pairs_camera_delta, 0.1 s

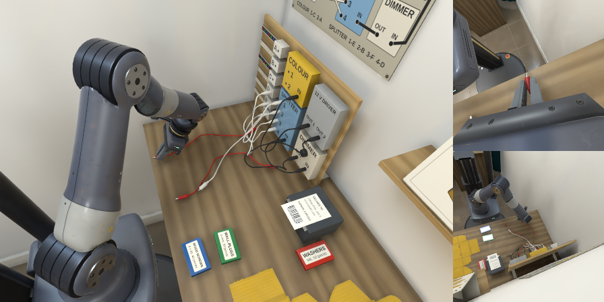R -223 13 880, -57 62 54, -21 -74 64, 10. Base. Camera 719, 2 -65 -76

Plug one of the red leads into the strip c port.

position x=-39 y=-21 z=-22 rotation rx=+0.1 ry=+3.3 rz=+3.2 grip=-10 | base forward=+0 left=+0 turn_left=+0.0
